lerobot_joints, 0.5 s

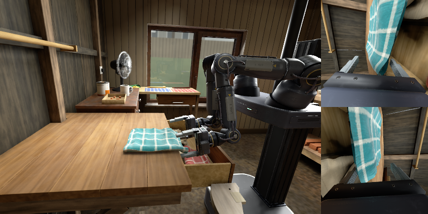R joints -27 96 -3 85 -148 79 73, 581 37 814, 98 -3 -21, 21 -1 98, 95. L joints -19 95 -39 101 12 -82 -68, 585 197 815, 98 -3 -21, -21 0 -98, 94. Torso joints 592. Base. Camera 760 752 1156, -14 -95 -28, -99 13 4
{"right_j1.pos": -26.8, "right_j2.pos": 96.2, "right_j3.pos": -3.2, "right_j4.pos": 85.1, "right_j5.pos": -148.0, "right_j6.pos": 78.8, "right_j7.pos": 73.2, "right_grip.pos": 86, "left_j1.pos": -19.3, "left_j2.pos": 95.3, "left_j3.pos": -39.0, "left_j4.pos": 100.9, "left_j5.pos": 12.1, "left_j6.pos": -81.8, "left_j7.pos": -67.8, "left_grip.pos": 85, "t1.pos": 592.5, "forward.pos": 0.0, "left.pos": 0.0, "turn_left.pos": 0.0}

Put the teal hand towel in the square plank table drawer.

{"right_j1.pos": -27.3, "right_j2.pos": 95.1, "right_j3.pos": -2.8, "right_j4.pos": 87.2, "right_j5.pos": -147.6, "right_j6.pos": 79.7, "right_j7.pos": 73.3, "right_grip.pos": 52, "left_j1.pos": -19.3, "left_j2.pos": 94.1, "left_j3.pos": -38.3, "left_j4.pos": 102.9, "left_j5.pos": 11.7, "left_j6.pos": -83.0, "left_j7.pos": -68.7, "left_grip.pos": 53, "t1.pos": 592.9, "forward.pos": 0.1, "left.pos": -0.2, "turn_left.pos": 0.0}
